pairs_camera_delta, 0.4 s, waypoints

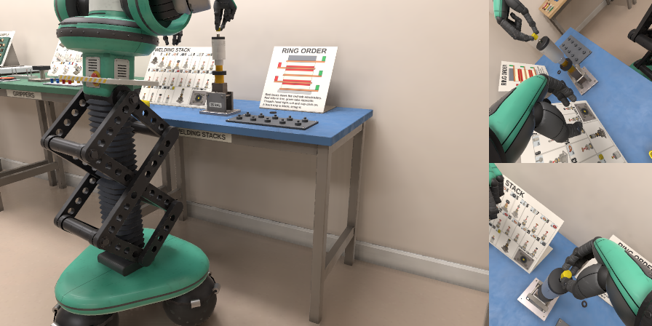R -104 -543 1580, -19 92 36, 30 -29 91, 9, tips 15 34 124, 24 59 125, 6 58 125, -10 43 56, -22 42 51. L -322 -531 1740, 1 96 30, -79 -18 59, 36, tips 15 -21 124, 24 -73 126, 6 -72 125, -10 -40 66, -21 -39 60. Base. Camera 1049, -1 -95 -30

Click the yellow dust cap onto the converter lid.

R: position x=-1 y=+12 z=+2 rotation rx=-0.2 ry=+0.3 rz=-1.1 grip=-9 thumb thumb_x=+1 thumb_y=+10 thumb_z=-3 index index_x=-1 index_y=-4 index_z=-1 middle middle_x=+1 middle_y=-4 middle_z=-2 ring ring_x=+0 ring_y=+0 ring_z=+0 little little_x=+1 little_y=-1 little_z=+1 | L: position x=+0 y=+0 z=+0 grip=-1 thumb thumb_x=+0 thumb_y=+0 thumb_z=+0 ring ring_x=+0 ring_y=+0 ring_z=+0 little little_x=+0 little_y=+0 little_z=+0 | base forward=+0 left=+0 turn_left=+0.0
